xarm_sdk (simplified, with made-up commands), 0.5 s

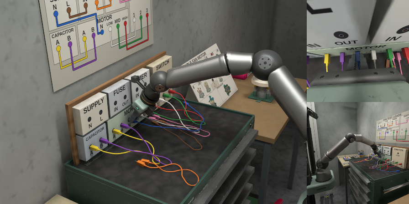R 776 14 1036, 58 0 -81, 0 -100 0, 12. Camera -6 1069 1732, 49 -76 -43, -85 -53 -3
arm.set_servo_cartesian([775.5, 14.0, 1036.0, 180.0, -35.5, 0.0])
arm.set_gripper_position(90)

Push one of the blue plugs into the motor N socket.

arm.set_servo_cartesian([783.2, 13.9, 1035.7, 179.9, -36.4, 0.0])
arm.set_gripper_position(0)
